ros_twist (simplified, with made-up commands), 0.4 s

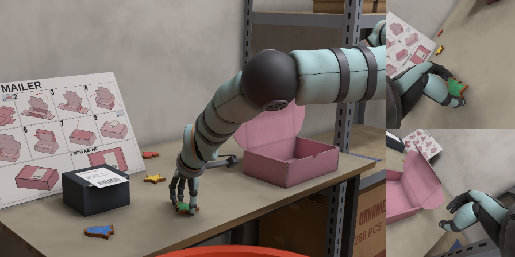R 560 -228 230, 15 16 -98, 89 41 20, 29, tips 13 18 104, 18 60 105, 3 60 105. L 542 390 15, 0 0 -100, -97 26 0, 55, tips 13 -6 105, 18 -73 105, 3 -74 105. Base. Camera -271 1108 471, 72 -65 -25, -67 -74 1

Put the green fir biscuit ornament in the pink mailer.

right_twist: {linear: {x: 0.000, y: 0.001, z: 0.001}, angular: {x: 0.00, y: 0.00, z: 0.00}}
right_gripper: {position: 0.029}
right_thumb: {thumb_x: 0.000, thumb_y: 0.000, thumb_z: 0.000}
right_index: {index_x: 0.000, index_y: 0.000, index_z: 0.000}
right_middle: {middle_x: 0.000, middle_y: 0.000, middle_z: 0.000}
left_twist: {linear: {x: 0.015, y: -0.139, z: 0.131}, angular: {x: 0.00, y: 0.00, z: 0.02}}
left_gripper: {position: 0.040}
left_thumb: {thumb_x: 0.000, thumb_y: 0.000, thumb_z: 0.000}
left_index: {index_x: 0.000, index_y: 0.000, index_z: 0.000}
left_middle: {middle_x: 0.000, middle_y: 0.000, middle_z: 0.000}
cmd_vel: {linear: {x: 0.000, y: 0.000}, angular: {z: 0.000}}
